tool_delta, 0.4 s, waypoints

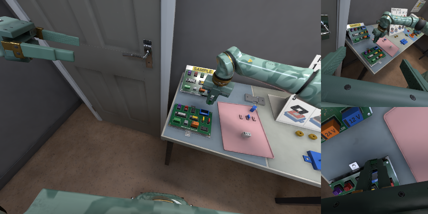R 240 442 380, 1 100 0, 86 -1 -50, 12. L -212 140 288, 88 37 30, 37 -16 -91, 110. Base. Camera 513, 0 79 61, 100 0 0

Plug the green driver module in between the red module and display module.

R473474499500500401488 L500500500 B500500500
